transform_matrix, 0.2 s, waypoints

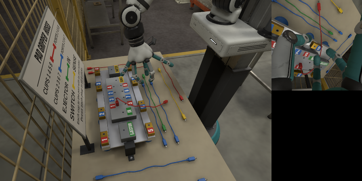R 508 215 195, -22 26 -94, 33 93 18, 47, tips 0 -31 147, 112 -37 130, 18 25 146, -18 26 146, -113 -37 129. Base. Camera 678 719 668, -16 -67 -73, -97 23 1
matrix: -0.918 0.327 -0.225 0.508 0.266 0.928 0.262 0.215 0.294 0.180 -0.939 0.195; gripper: 0.047; thumb: 0.000 -0.031 0.147; index: 0.112 -0.037 0.130; middle: 0.018 0.025 0.146; ring: -0.018 0.026 0.146; little: -0.113 -0.037 0.129
base: 0.000 0.000 0.000

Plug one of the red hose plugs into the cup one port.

matrix: -0.873 0.400 -0.278 0.478 0.364 0.915 0.173 0.214 0.324 0.049 -0.945 0.190; index: 0.113 -0.037 0.129; middle: 0.019 0.025 0.146
